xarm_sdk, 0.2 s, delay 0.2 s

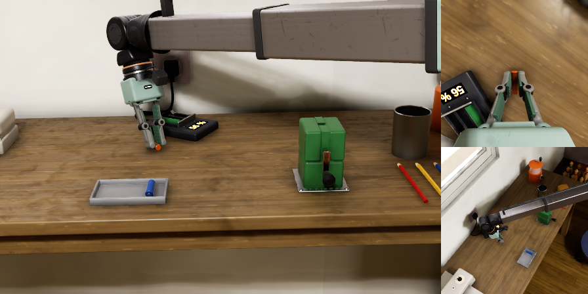R 852 409 21, -33 -10 -94, -28 96 0, 12. Base. Camera -298 669 462, 88 -31 -37, -34 -94 -2
arm.set_servo_cartesian([852.3, 409.0, 21.3, -180.0, -20.2, -164.0])
arm.set_gripper_position(111)
base.move(0.0, 0.0, 0.0)

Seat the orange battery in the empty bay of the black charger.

arm.set_servo_cartesian([858.1, 405.1, 45.8, -178.2, -18.1, -171.7])
arm.set_gripper_position(0)
base.move(-0.1, 0.1, 0.0)
